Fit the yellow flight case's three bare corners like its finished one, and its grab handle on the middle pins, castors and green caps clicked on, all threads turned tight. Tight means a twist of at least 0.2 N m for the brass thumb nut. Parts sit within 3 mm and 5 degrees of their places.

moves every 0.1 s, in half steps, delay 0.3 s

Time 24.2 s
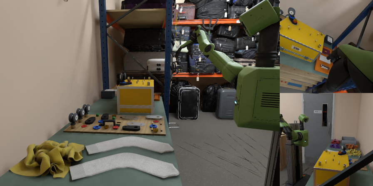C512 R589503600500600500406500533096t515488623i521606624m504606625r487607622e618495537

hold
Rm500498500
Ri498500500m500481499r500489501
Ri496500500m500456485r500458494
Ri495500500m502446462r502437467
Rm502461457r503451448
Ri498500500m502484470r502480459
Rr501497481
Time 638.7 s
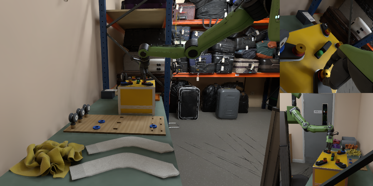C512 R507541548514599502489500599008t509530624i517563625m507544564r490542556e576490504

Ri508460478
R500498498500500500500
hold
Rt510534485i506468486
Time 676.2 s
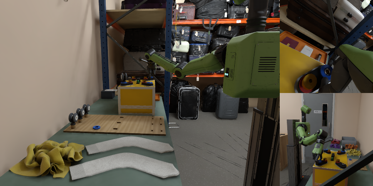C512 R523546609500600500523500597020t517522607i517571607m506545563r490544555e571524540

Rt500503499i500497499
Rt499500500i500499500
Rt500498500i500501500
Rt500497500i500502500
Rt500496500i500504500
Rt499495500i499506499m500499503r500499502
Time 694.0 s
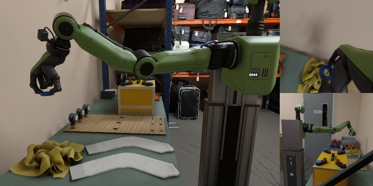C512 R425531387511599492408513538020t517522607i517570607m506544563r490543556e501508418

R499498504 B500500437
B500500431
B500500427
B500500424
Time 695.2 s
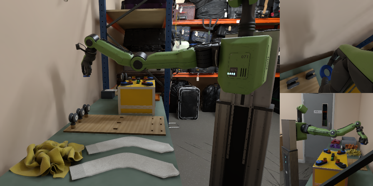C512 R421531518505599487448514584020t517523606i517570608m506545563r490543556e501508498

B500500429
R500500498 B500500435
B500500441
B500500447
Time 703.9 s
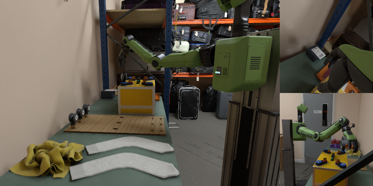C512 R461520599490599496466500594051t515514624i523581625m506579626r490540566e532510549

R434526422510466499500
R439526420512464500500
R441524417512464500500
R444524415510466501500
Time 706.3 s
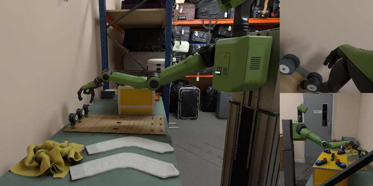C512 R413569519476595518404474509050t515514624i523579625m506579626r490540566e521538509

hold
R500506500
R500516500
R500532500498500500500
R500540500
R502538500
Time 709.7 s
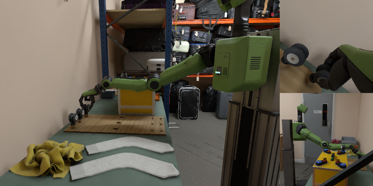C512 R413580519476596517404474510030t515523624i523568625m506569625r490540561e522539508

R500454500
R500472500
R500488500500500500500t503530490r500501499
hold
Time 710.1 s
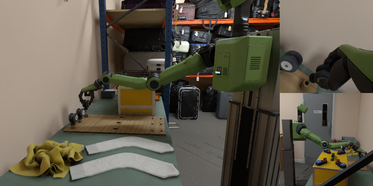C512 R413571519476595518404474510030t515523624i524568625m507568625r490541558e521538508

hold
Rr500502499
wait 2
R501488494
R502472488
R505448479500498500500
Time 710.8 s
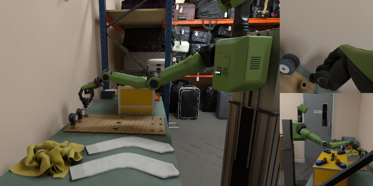C512 R413569519476595518404474510030t515523624i524568625m507568625r490543556e521538509

R510428471500498498500
R515416468498498498500
R521410467498498498500
R527410466498496498500
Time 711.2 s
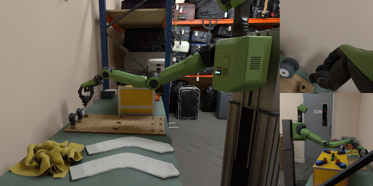C512 R414563517476595518404474509030t515523624i524568625m507568625r490544555e521537508

R531410466
R537412467498496498500
R543416468
R549418471498496498500
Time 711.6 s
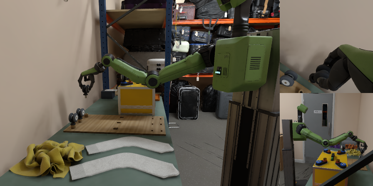C512 R418544510477596516403476507030t515523624i524568625m507568625r490544555e519534506

R552420473
R558424474498496498500
R562428475498496498500
R562436477498496498500t504530490
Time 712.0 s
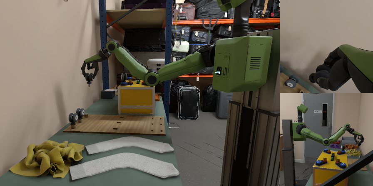C512 R427526503478596515403477505030t515523624i524568625m507568625r490544555e517531504

R557446480500496498500
R542464488
R525480494
R510492497
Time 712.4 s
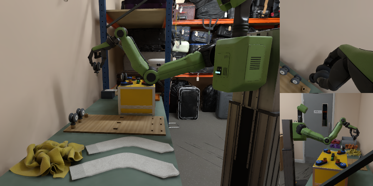C512 R440510497478597513403477503030t515523624i524568625m507568625r490544555e516528501

hold
hold
B500500499
R500498498500500500500 B500500494
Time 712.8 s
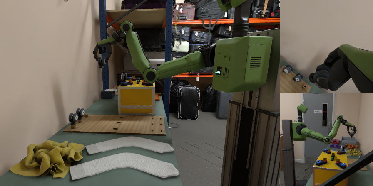C512 R447505496478597513402478501030t516523625i524568625m507568625r490544555e515526500

B500500484
B500500472
R501498504 B500500460
B500500451
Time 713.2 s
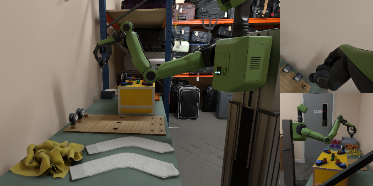C512 R447505497479597513402478502030t516523625i524568625m507568625r490544555e516526501

R502498502 B500500442
B500500435
R502500502 B500500429
B500500426
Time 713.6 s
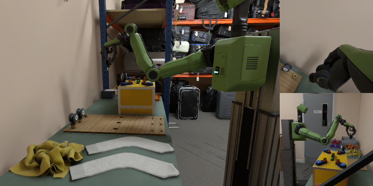C512 R454505520481597516404478515030t516523625i524568625m507568625r490544555e521526513

B500500423
B500500422
R500498498500500500500 B500500423
B500500427
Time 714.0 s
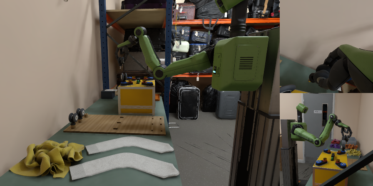C512 R471505556485597520409478536030t516523625i524568625m507568625r490544555e535526534

B500500431
B500500437
B500500445
B500500454
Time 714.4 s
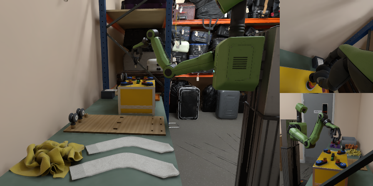C512 R498505589490597523420478556030t516523625i524568625m507568625r490544555e555526553

B500500464
R498498498 B500500474
B500500486
R496500497
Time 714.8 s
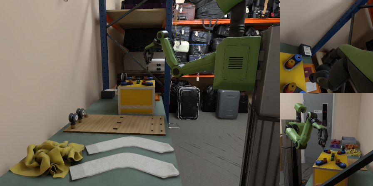C512 R520505607493597524430478568030t516523625i524568625m507568625r490544555e572526563

hold
hold
hold
hold
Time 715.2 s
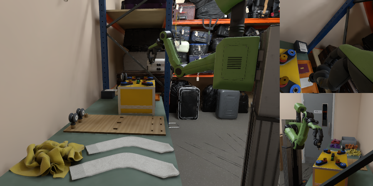C512 R525505611494597524432478570030t516523625i524568625m507568625r490544555e577526566

R500514498
R498532498t502530490m499487496
R498550498
R501560496502502498500
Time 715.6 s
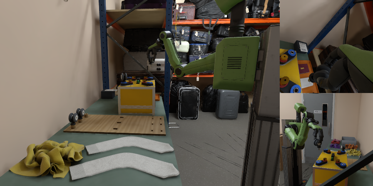C512 R525506611494597524432478570030t516523625i524568625m507568625r490544555e577527566

R500548498
R500526498
R500508498
hold
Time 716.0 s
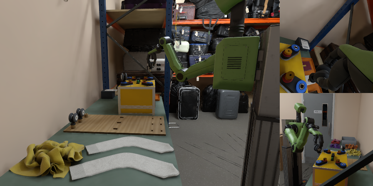C512 R525517610495597525432478570030t516523625i524568625m506568626r490544555e580534564

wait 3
R498504500
R498512500
R500524500498502498500
R500530502
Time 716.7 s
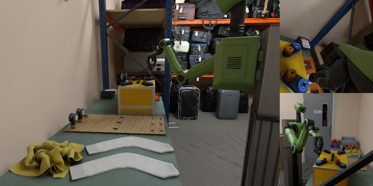C512 R525519610495597525432478570030t516523625i524568625m506568626r490544555e581537564

R500528502
R500524500
R500514500
R500508500
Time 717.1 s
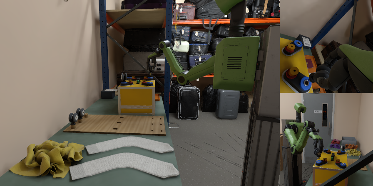C512 R525524611496597525433479571030t516523625i524568625m506568626r490544555e583541563

hold
hold
hold
hold
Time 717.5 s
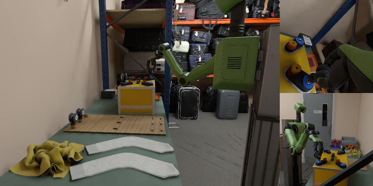C512 R525527611497597525433479571030t516523625i524568625m506568626r490544555e584542563

hold
R500508500
R500516498
R500518498498500500500
R500516500
R500508500500500500500
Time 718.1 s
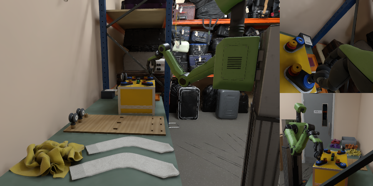C512 R525529611497597525433479571030t516523624i524568625m506568626r490544555e585543562

R500502498500500500500
hold
hold
hold
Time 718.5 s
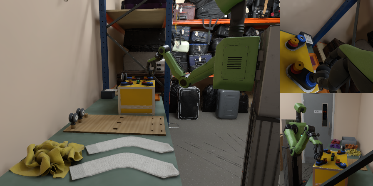C512 R525531611497597525433480572030t516523624i524568625m506568626r490544555e585545562

R500502500t504542482i497480493m499480492r500499501
R500506500t505548476i497476491m499477489
R500512500t505549475i497474491m499475489
R498520502
R497528504i496474490r500500499
R495536503
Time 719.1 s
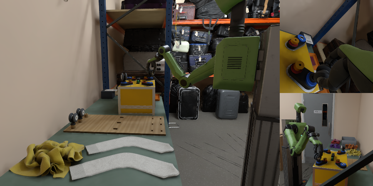C512 R525531611497597525433479572029t515524624i524568625m506568625r490543556e586545562

R495538503t506548476m499474488
R495540505
hold
hold
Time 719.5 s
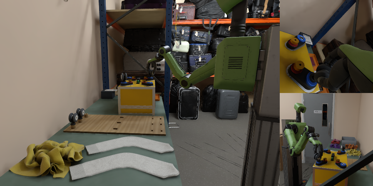C512 R525532611495596526434477571028t514525624i526568625m507569626r490543556e586546562

hold
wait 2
R494532501
R494524501
R496512499
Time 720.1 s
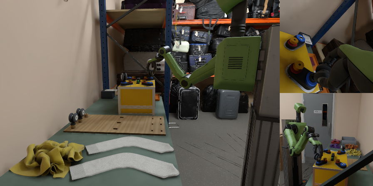C512 R525532611495596526434477572028t514525624i528567625m513569625r490543555e587546562

R498500498
R498494498
R499490496
hold
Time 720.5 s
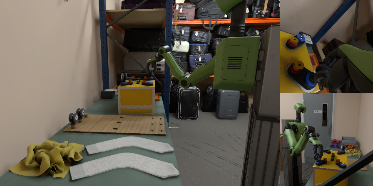C512 R525532611496597525434479572028t514524624i528567625m512569625r490543555e586545562

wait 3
Rt506549475i493476491
hold
hold
Rt503527491i497488496m496487495
Rt501500500i501500500m501500500
Rt500499500i501501500m501501500
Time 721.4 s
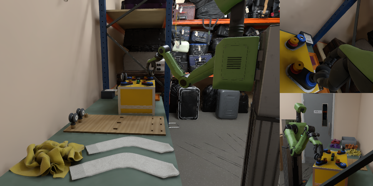C512 R525531611497597524433480572029t514524624i526567625m512568626r490543555e585545562

Rt501498500i501503500m501502500
Rt500498500i501503500m501503500
Rt501494499i500507499m499507499r500499503
Rt500493500i498509500m496509499r500499505
Rt501496500i497506500m496505499r500499506
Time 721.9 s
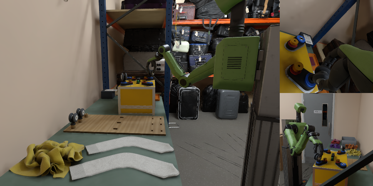C512 R525530611497597525433479572035t514521625i527570625m513572626r490543555e585544562

Rt500499500i498502500m496501500r500499506
Rt500501500i499499500m497498500r500499505
R500498500
R500492500t500501500i499500500
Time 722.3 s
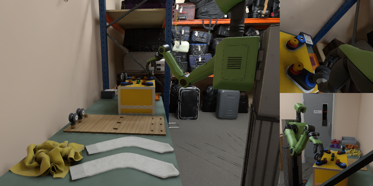C512 R525530611497597524433480572049t515515624i525578625m509579625r490541561e585544562

R500476500r500500501
R500458500
R500452500500500502500
R500462498
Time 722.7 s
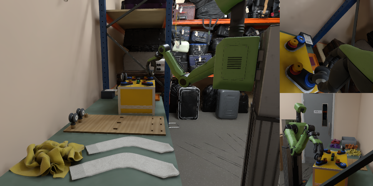C512 R525529611497597524433480572047t515516624i524577625m506577625r490541565e585544562

R500478498
R500492500
hold
R500500500
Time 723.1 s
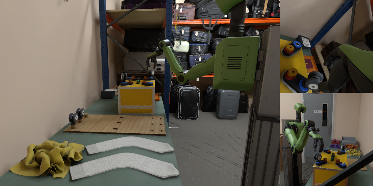C512 R525520611496597524433479572046t515516624i524577625m506577625r490541566e582538564

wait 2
R500486500t500498500i500502500m500502500
R497470504498500500500
R493462519498502502500
R488464539
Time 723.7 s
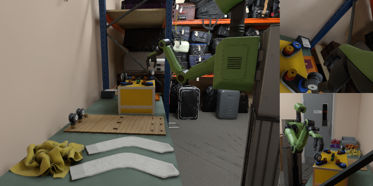C512 R525520611496597524433479571046t515516624i524577625m506577625r490541566e581537564

R482488566501506504500
R479518588501510506500
R482538596501512506500
R488546599503512507500
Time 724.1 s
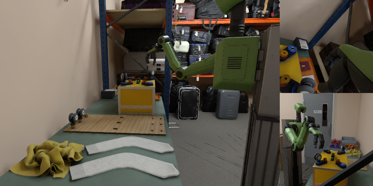C512 R523513615496597523434480572050t515514624i524579625m506579625r490541566e579529566

R494550594503512507500
R502550583503510507500
R506538559503508505500
R503522535
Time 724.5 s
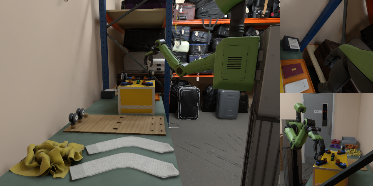C512 R520519635494597524441477577050t515514624i524579625m506579625r490541566e581524570

R502510514502502502500
hold
hold
hold
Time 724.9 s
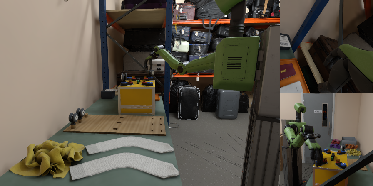C512 R520527649492597525446475580050t515514624i524579625m506579625r490541566e583522572

R500500500
B500500505
B500500514
B500500526
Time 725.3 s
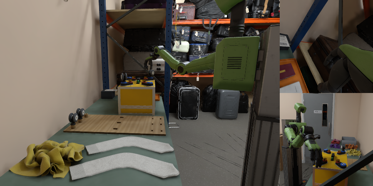C512 R520528649492596525446474580050t515514624i524579625m506579625r490541566e583522572

R496500497 B500500537
B500500546
R498500498 B500500554
R498500498 B500500561
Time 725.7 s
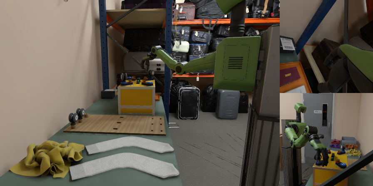C512 R510528643490596525442474577050t515514624i524579625m506579625r490541566e579522570

B500500567
B500500572
R500498498 B500500576
B500500579
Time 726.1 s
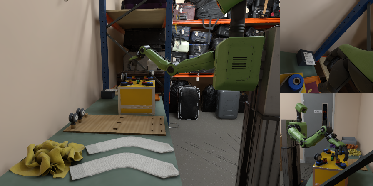C512 R480528621486596523430474566050t515514624i524579625m506579625r490541566e561522561

R500500498 B500500580
B500500580
B500500577
B500500574
